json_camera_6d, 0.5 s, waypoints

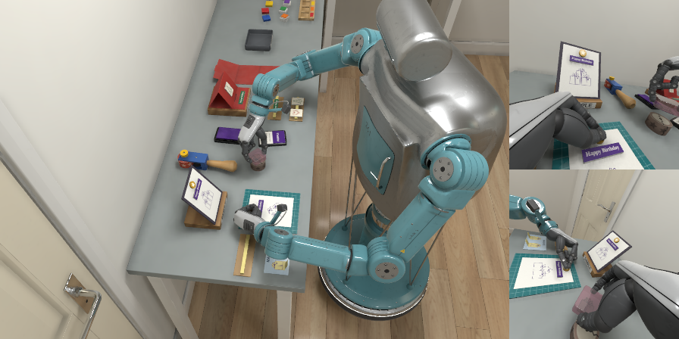R 5 -45 1401, 23 77 60, -79 50 -35, 27, tips 15 17 124, 15 72 125, 6 45 63. L -12 119 1360, 13 -30 95, 99 8 -12, 0, tips 18 -40 124, 17 -49 125, 7 -44 68. Base. Camera 1157, -5 -62 -78
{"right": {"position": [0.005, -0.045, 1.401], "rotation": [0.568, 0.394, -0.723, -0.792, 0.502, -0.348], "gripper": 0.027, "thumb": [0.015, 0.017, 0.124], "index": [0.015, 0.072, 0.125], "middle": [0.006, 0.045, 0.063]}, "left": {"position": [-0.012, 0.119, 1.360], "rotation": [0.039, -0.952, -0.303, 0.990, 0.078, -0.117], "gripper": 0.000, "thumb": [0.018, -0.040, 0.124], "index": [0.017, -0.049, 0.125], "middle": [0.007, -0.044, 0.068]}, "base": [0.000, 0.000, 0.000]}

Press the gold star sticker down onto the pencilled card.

{"right": {"position": [0.004, -0.045, 1.401], "rotation": [0.568, 0.394, -0.723, -0.791, 0.502, -0.348], "gripper": 0.011, "thumb": [0.017, 0.034, 0.121], "index": [0.018, 0.056, 0.122], "middle": [0.006, 0.045, 0.063]}, "left": {"position": [-0.009, 0.115, 1.353], "rotation": [0.037, -0.956, -0.292, 0.990, 0.075, -0.121], "gripper": 0.000, "thumb": [0.016, -0.046, 0.123], "index": [0.018, -0.045, 0.124], "middle": [0.007, -0.044, 0.069]}, "base": [0.000, 0.000, 0.000]}
